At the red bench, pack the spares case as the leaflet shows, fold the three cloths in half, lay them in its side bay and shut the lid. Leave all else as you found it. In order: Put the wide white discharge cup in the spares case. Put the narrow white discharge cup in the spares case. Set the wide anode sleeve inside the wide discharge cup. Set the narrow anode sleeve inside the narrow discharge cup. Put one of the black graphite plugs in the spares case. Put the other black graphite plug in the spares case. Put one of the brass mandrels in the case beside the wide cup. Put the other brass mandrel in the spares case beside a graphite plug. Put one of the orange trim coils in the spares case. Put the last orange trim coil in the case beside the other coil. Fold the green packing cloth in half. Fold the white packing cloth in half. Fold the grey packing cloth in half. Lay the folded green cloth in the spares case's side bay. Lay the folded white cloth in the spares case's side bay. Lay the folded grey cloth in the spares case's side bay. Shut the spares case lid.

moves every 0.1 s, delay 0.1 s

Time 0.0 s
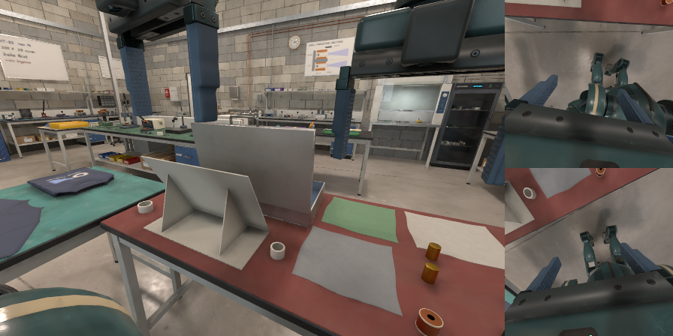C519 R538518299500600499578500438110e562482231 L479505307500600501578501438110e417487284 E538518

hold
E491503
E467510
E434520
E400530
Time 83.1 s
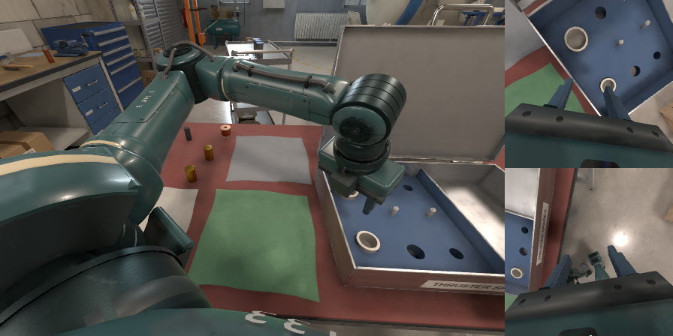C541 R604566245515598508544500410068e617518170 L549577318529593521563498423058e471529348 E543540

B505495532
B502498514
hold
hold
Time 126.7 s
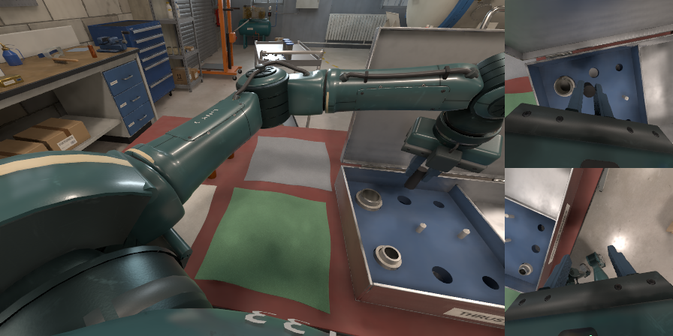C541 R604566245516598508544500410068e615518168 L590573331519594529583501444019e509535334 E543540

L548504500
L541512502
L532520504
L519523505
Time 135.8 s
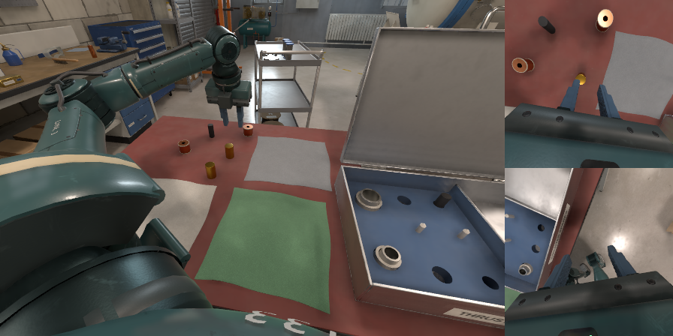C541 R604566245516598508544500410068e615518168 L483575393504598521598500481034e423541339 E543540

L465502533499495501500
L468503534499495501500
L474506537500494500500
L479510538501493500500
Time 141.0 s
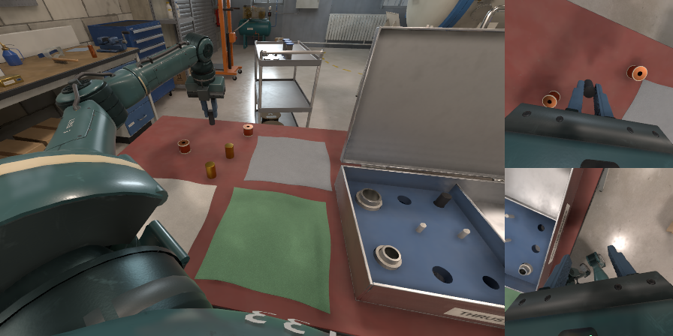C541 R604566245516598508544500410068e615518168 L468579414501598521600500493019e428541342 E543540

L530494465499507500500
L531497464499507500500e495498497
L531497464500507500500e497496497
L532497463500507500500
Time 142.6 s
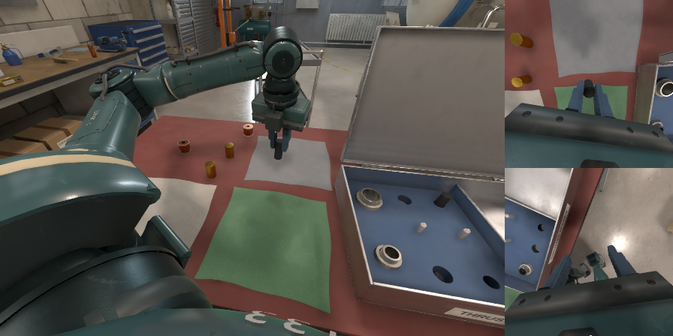C541 R604565245516598508544500410068e615518168 L520572354509598518589500454019e441538347 E543540

L533497465499508500500
L533498465500509500500
L533499465500509500500e538495503
L533499465500508500500e538493501
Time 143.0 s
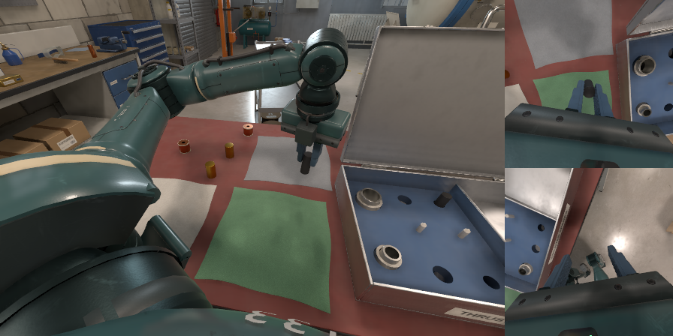C541 R604566245516598508544500410068e615518168 L535571337511598517582501443019e461537350 E543540

L534499466500508499500e541494498
L534500466500509499500e541497496
L534500466500509500500e541496494
L534499466500509500500
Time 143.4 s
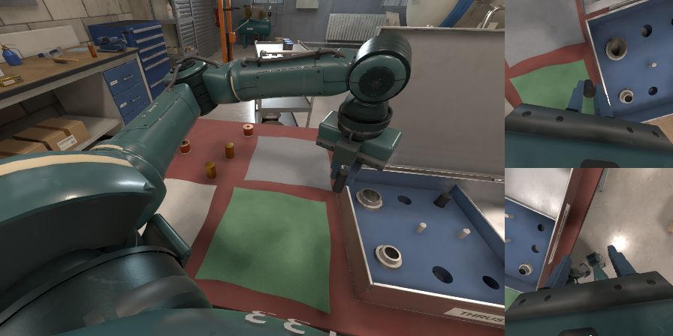C541 R604566245516598508544500410068e615518168 L550571323513598515574501433019e479535348 E543540

L534499466500509500500
L534500466499509499500
L535500466499509499500
L536500467500508500500
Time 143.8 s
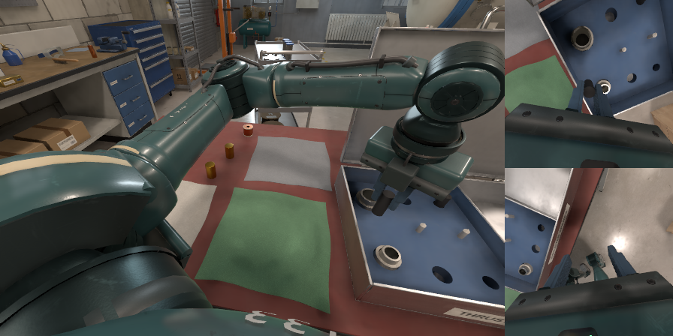C541 R604566245516598508544500410068e615518168 L565571308515598513565500424019e497534342 E543540

L536500470500508500500
L538501473500507499500
L540502476500504499500e533495475
L543502480
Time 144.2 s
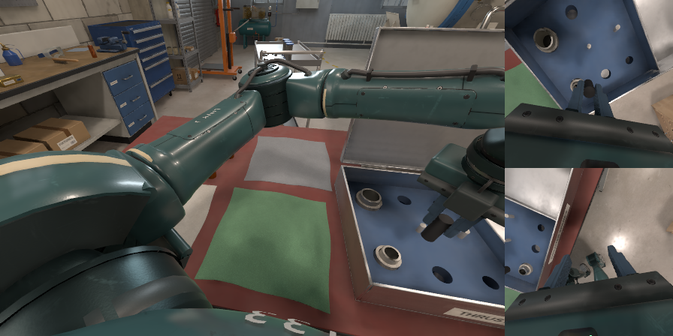C541 R604566245516598508544500410068e615518168 L580572297516598511557500418019e512533332 E543540

L544502483
L545503485
L544505487
L538513490
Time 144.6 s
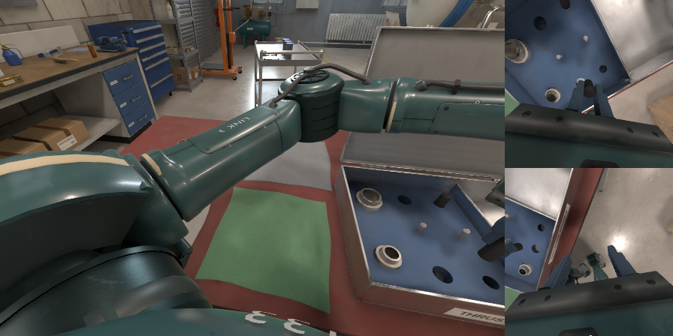C541 R604566245516598508544500410068e615518168 L597573290516598511557500418019e523532321 E543540

L528521493
L516523497
L507520499
L502511500
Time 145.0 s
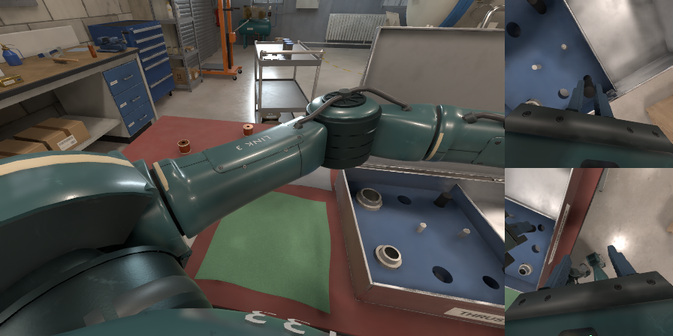C541 R604566245516598508544500410068e615518168 L607582288516598512557500418019e530537310 E543540

L500504500
L499500501500501500500
hold
L500500500500500500500
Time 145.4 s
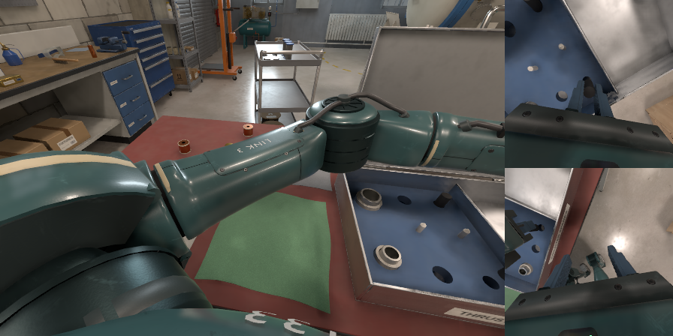C541 R604566245516598508544500410068e615518168 L607583288517598511557500418019e530537311 E543540

hold
L499505500
L498510501
L499512501
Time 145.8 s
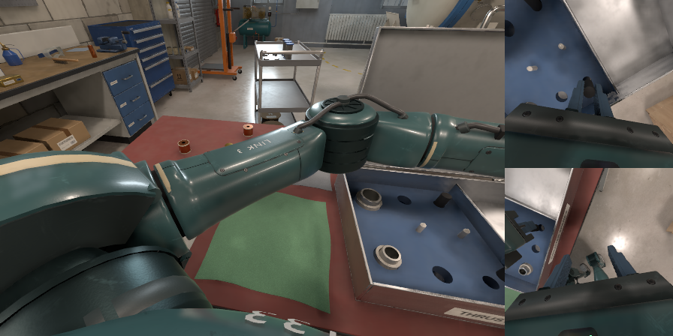C541 R604566245516598508544500410068e615518168 L607584288517598512557500418019e530538311 E543540

L500511500
L500508500e499500501
L500506500
hold
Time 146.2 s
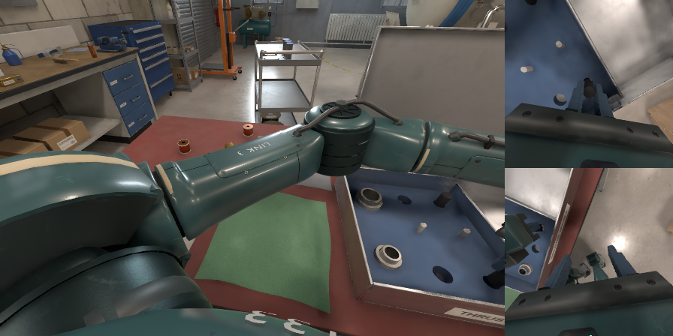C541 R604565245515598508544500410068e615518168 L607588288517598512557500418019e530539312 E543540

hold
hold
L500501500
hold
L500503500
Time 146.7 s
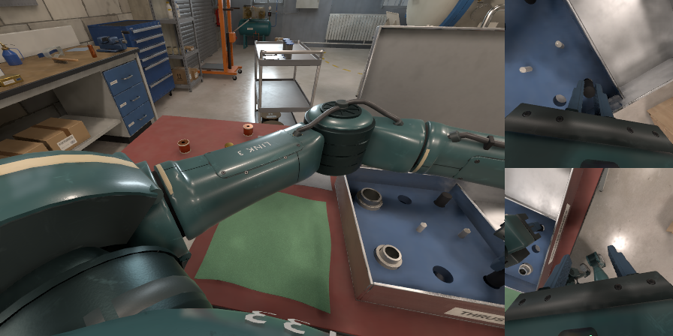C541 R604565245516598508544500410068e615518168 L607589288517598512557500418019e530539312 E543540

L500504500
L500505500
L500506500
L500507500
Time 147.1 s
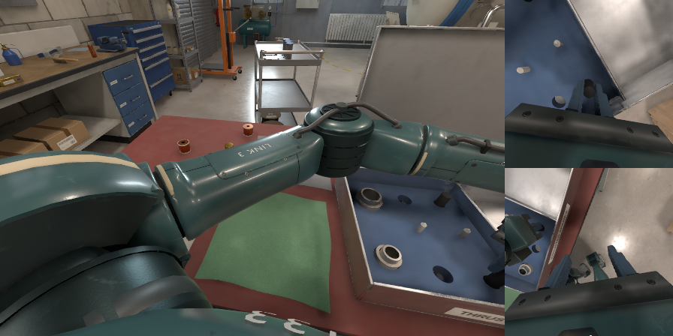C541 R604565245516598508544500410068e615518168 L607591288517598512557500418019e530541312 E543540

L500507500
L500507500
L500506500
L500504500
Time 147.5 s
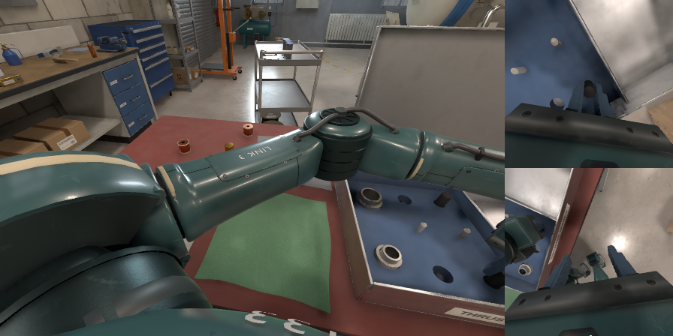C541 R604565245516598508544500410068e615518168 L607594288516598512557500418019e530542312 E543540

hold
hold
hold
L500500500500500500510
L500500500500500500508
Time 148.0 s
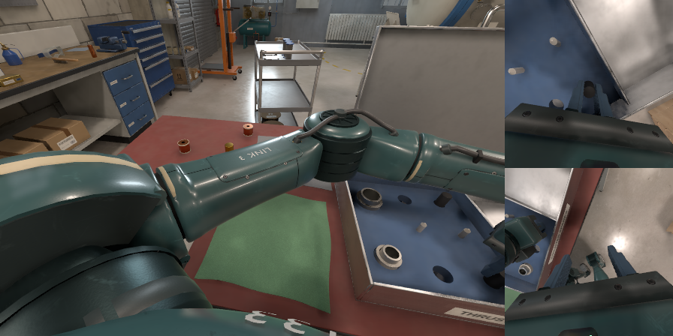C541 R604565245516598508544500410068e615518168 L607594288516598512557500418019e530542312 E543540

hold
hold
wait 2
L500500500500500500473
hold
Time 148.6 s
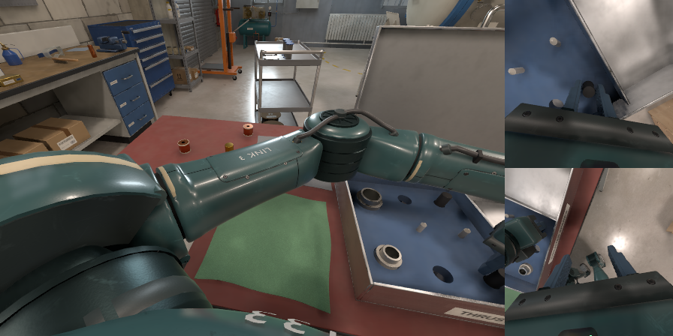C541 R604565245516598508544500410068e615518168 L607594288516598512557500418022e530542312 E543540

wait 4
L500501500
L500502500
L500504500
L500505500
L500507500
L500508500
hold
hold
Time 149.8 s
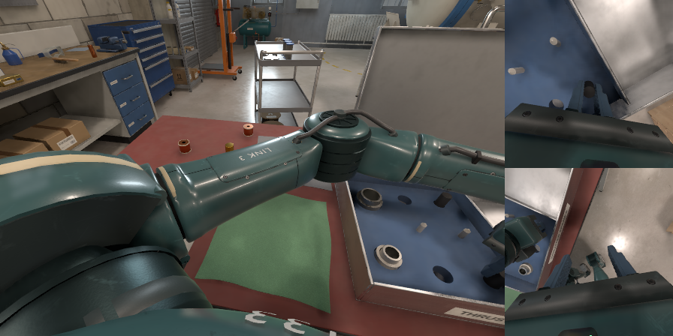C541 R604565245516598508544500410068e615518168 L607594288517598512557500418018e530543312 E543540

hold
L500504500500500501505
L500500500500500501510
L500499500
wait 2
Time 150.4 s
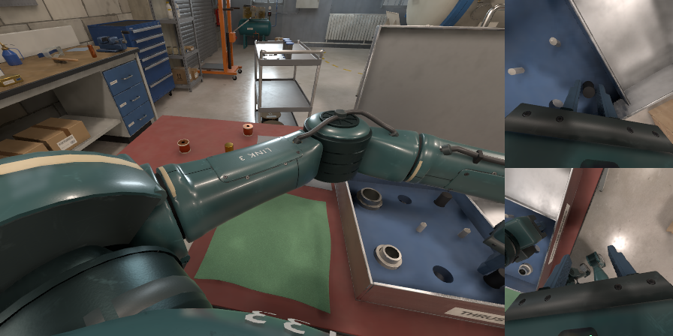C541 R604565245515598508544500410068e615518168 L607594288516598512557500418028e530542312 E543540

hold
hold
L500488500
L500476500
L499466501
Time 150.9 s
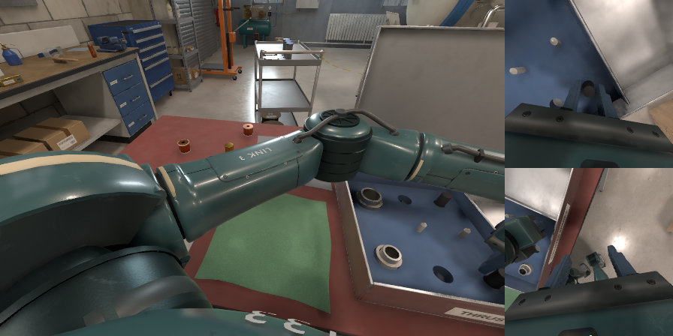C541 R604565245516598508544500410068e615518168 L607591288516598512557500418028e530540311 E543540

L496463503500500500514
L489467509500498500500e491480511
L481476515500496500500
L472487521500495500500
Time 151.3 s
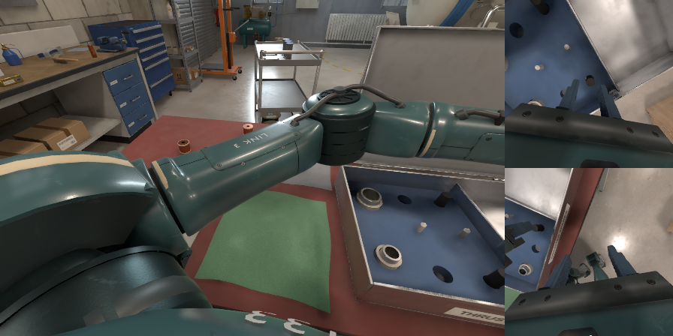C541 R604566245516598508544500410068e615518168 L604577290516598512558500419042e527533316 E543540

L466495525500494500500
L463499528499493501500
L462500529499493501500
L462500528500494501500
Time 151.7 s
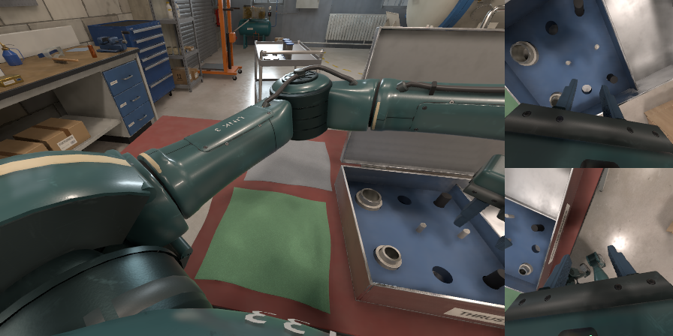C541 R604566245515598508544500410068e615518168 L590574301515598513565500424042e515534330 E543540

L462499528500494501500e464498527
L462499528500493501500
L463499529500493500500
L463500528499493500500
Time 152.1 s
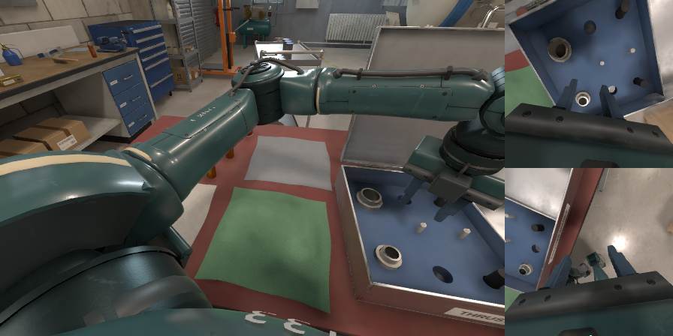C541 R604566245515598508544501410068e615518168 L575574312514598514571500430042e503533338 E543540

L462500528499493501500
L462499528500494501500
L462499529500494501500
L462500529500493501500
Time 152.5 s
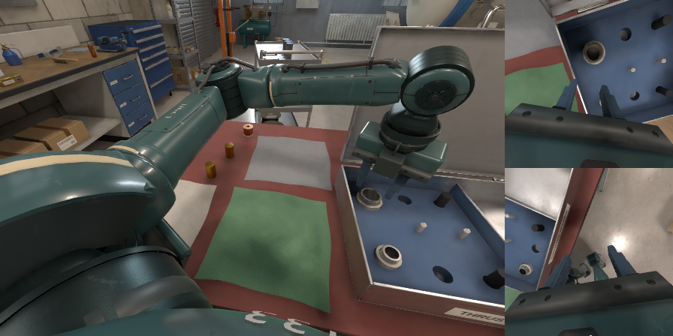C541 R604566245515598508544501410068e615518168 L557574325512598515578500438042e482536347 E543540

L462500529500493501500e457501508
L463500528500494500500e457500505
L463500528500494500500e459501502
L463501528500493501500e461503500
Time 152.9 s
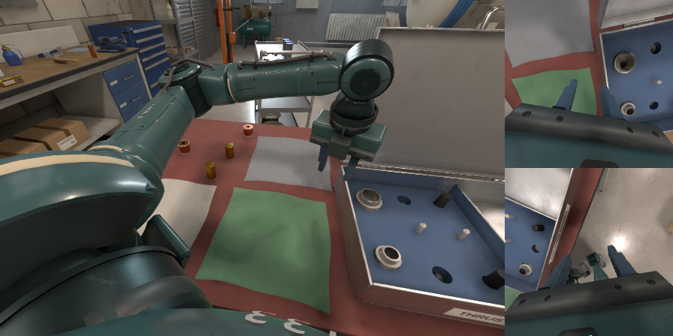C541 R604566245515598508544500410068e615518168 L541574337511598516584499446042e464537350 E543540

L463500529500493501500e460502498
L463500530499493501500
L463501530499494501500
L463501530500494500500
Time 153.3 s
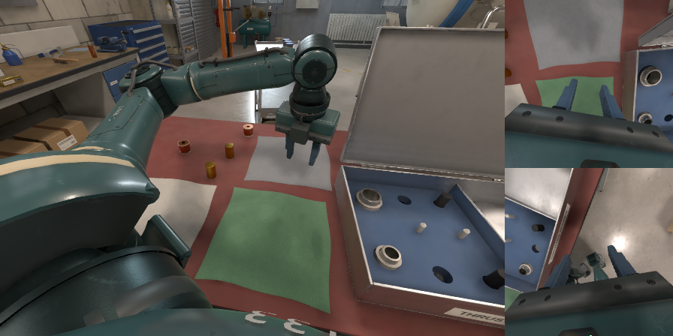C541 R604566245516598508544500410068e615518168 L528574348509598516588500453042e452538349 E543540

L463501529500493500500
L463501529500493500500
L463501529500493501500
L463501530500493501500
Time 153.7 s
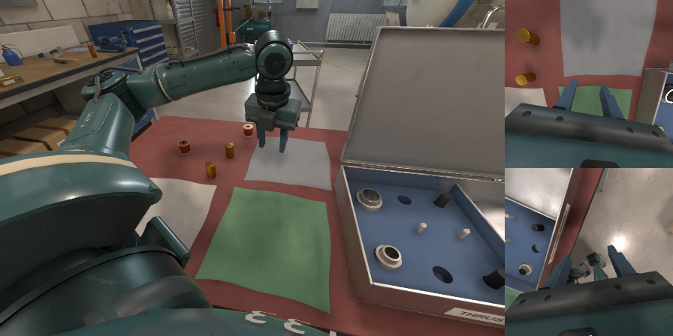C541 R604566245515598508544500410068e615518168 L510574362507598516593499463042e433540344 E543540

L463501530500494501500
L463502530500494500500
L464502529500493500500
L466506529500493500500
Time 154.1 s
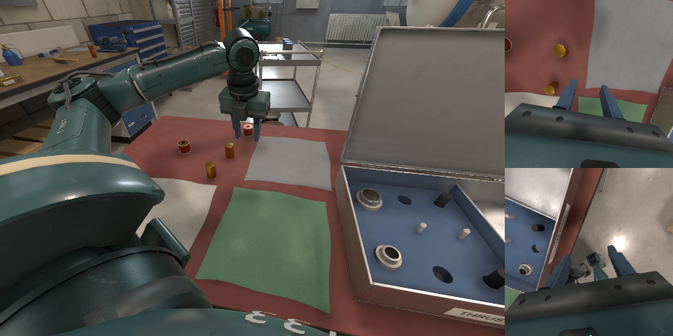C541 R604566245515598508544500410068e615518168 L494575374505598517596500472042e424540339 E543540

L470510529500493500500
L479512523500494501500
L487511516500496501500
L494506508
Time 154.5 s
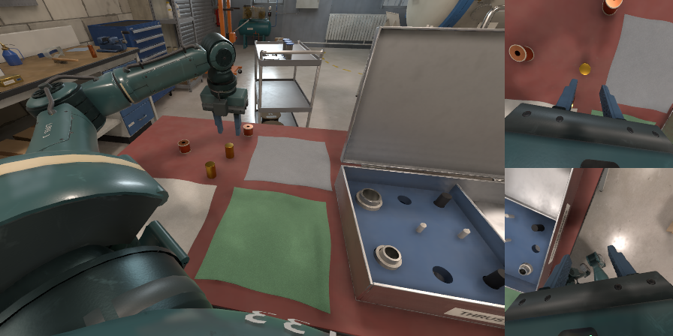C541 R604566245516598508544500410068e615518168 L483579385503599516598500481042e420541337 E543540

hold
hold
hold
hold
L501507501500500500497
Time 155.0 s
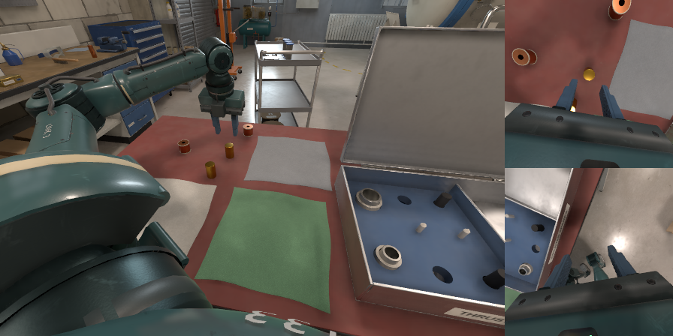C541 R604566245516598508544500410068e615518168 L482580386503599517598500482042e420541337 E543540

L501514503
L500521504
L500524505
L500526505e500501501
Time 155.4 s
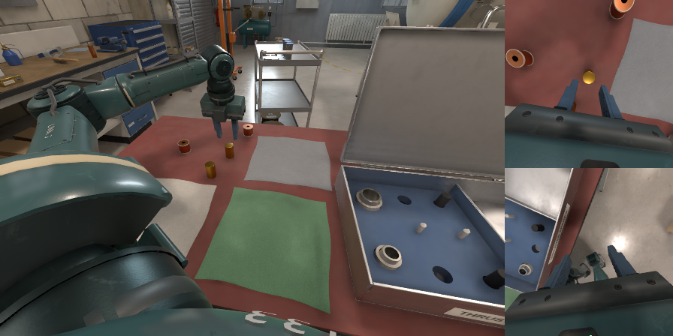C541 R604566245516598508544500410068e615518168 L482586388503599517598500482039e420543337 E543540

L501525505e501500502
L501519504
L500513503
L500506501
